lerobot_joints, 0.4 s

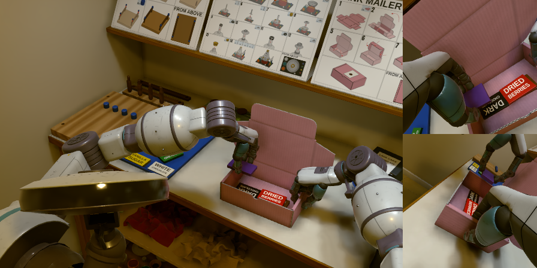R joints 115 46 -75 79 121 -73 -63, 819 -177 867, 0 15 -99, -2 99 15, 0, tips 21 51 153, 24 77 154, 9 56 78. L joints 112 30 -62 104 49 -96 60, 806 29 946, -1 0 -100, -100 2 1, 43, tips 21 -26 153, 30 -89 155, 6 -89 154. Torso joints 282. Base. Camera -223 -468 1852, 69 44 -57, 54 -84 0
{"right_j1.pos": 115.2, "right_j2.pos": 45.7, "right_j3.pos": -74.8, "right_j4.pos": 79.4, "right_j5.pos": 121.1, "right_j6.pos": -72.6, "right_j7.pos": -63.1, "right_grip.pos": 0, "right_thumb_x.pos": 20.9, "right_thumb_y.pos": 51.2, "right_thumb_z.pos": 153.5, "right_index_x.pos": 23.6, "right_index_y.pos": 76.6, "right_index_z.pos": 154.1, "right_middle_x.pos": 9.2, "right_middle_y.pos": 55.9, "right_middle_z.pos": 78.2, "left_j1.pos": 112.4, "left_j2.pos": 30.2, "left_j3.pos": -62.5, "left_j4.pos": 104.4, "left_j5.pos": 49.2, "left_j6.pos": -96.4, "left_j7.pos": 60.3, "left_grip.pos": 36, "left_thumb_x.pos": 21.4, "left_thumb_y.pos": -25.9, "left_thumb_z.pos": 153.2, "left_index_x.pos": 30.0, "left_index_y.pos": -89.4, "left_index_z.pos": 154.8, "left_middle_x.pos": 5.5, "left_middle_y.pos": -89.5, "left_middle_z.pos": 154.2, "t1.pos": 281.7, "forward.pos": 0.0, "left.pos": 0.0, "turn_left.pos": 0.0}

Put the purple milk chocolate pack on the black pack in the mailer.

{"right_j1.pos": 115.1, "right_j2.pos": 45.7, "right_j3.pos": -74.8, "right_j4.pos": 79.3, "right_j5.pos": 121.1, "right_j6.pos": -72.6, "right_j7.pos": -63.3, "right_grip.pos": 0, "right_thumb_x.pos": 21.5, "right_thumb_y.pos": 58.1, "right_thumb_z.pos": 151.4, "right_index_x.pos": 24.7, "right_index_y.pos": 68.6, "right_index_z.pos": 151.9, "right_middle_x.pos": 9.2, "right_middle_y.pos": 55.9, "right_middle_z.pos": 78.2, "left_j1.pos": 108.6, "left_j2.pos": 28.2, "left_j3.pos": -66.0, "left_j4.pos": 103.2, "left_j5.pos": 43.3, "left_j6.pos": -94.1, "left_j7.pos": 64.4, "left_grip.pos": 24, "left_thumb_x.pos": 22.3, "left_thumb_y.pos": -35.0, "left_thumb_z.pos": 151.9, "left_index_x.pos": 29.9, "left_index_y.pos": -82.7, "left_index_z.pos": 153.7, "left_middle_x.pos": 5.6, "left_middle_y.pos": -86.1, "left_middle_z.pos": 153.2, "t1.pos": 282.2, "forward.pos": -0.1, "left.pos": 0.0, "turn_left.pos": 0.0}
